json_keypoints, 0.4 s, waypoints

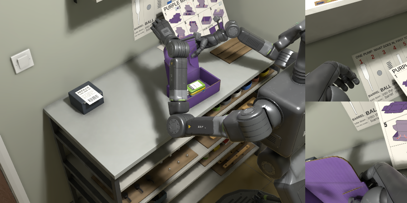R 566 -68 1057, -7 88 -47, 96 -7 -26, 3, tips 16 39 123, 21 57 125, 5 58 124, -12 59 121, -26 58 109. L 640 41 1204, 63 -43 -65, -70 6 -71, 47, tips 15 -16 124, 21 -78 125, 4 -77 125, -12 -78 122, -27 -80 109. Base. Camera -442 1069 2177, 55 -48 -68, -68 -73 -3
{"right": {"points": [574.4, -173.7, 1113.2, 555.0, -67.3, 1059.7, 577.5, -68.9, 1053.6], "thumb": [15.9, 38.9, 123.1], "index": [21.0, 56.8, 124.5], "middle": [4.7, 57.9, 124.5], "ring": [-11.7, 58.9, 120.9], "little": [-26.2, 58.3, 109.1]}, "left": {"points": [564.5, 92.5, 1282.2, 616.2, 43.3, 1180.2, 662.9, 39.4, 1227.4], "thumb": [14.9, -15.9, 124.3], "index": [20.5, -77.5, 125.2], "middle": [4.0, -77.4, 125.2], "ring": [-12.2, -78.1, 121.8], "little": [-27.2, -80.3, 109.3]}, "base": [0.0, 0.0, 0.000]}

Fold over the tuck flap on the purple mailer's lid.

{"right": {"points": [574.3, -172.4, 1104.7, 555.8, -66.8, 1050.0, 575.0, -68.1, 1044.5], "thumb": [12.6, 62.2, 112.8], "index": [20.1, 43.1, 118.6], "middle": [4.7, 52.0, 122.2], "ring": [-11.6, 57.7, 120.7], "little": [-26.0, 57.3, 108.9]}, "left": {"points": [562.6, 36.3, 1272.4, 619.1, -8.8, 1171.0, 664.1, -12.7, 1219.5], "thumb": [15.0, -15.6, 124.3], "index": [20.6, -77.9, 125.2], "middle": [4.2, -77.0, 125.2], "ring": [-12.3, -78.3, 121.8], "little": [-27.3, -80.7, 109.3]}, "base": [0.2, -0.1, 0.000]}
